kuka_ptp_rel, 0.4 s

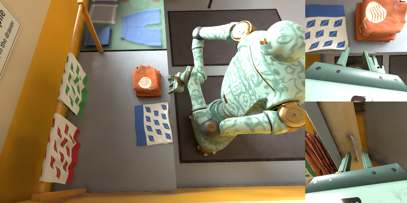R joints 47 48 -105 114 3 -95 54, 408 -239 742, 81 -13 -57, -57 9 -82, 31. L joints 79 -2 -82 91 81 -107 101, 477 -117 941, 40 -15 -90, -37 -93 -1, 40. Torso joints 312. Base. Camera 671 374 1896, -7 -41 -91, -98 18 -1

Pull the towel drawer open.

R: PTP_REL {A1 -4.17, A2 6.17, A3 0.61, A4 2.86, A5 -2.98, A6 -1.33, A7 4.49}
L: PTP_REL {A1 0.03, A2 -0.14, A3 -0.03, A4 -0.11, A5 0.02, A6 -0.05, A7 0.05}
SET_base({forward 10.2, left 15.3, turn_left 3.91})
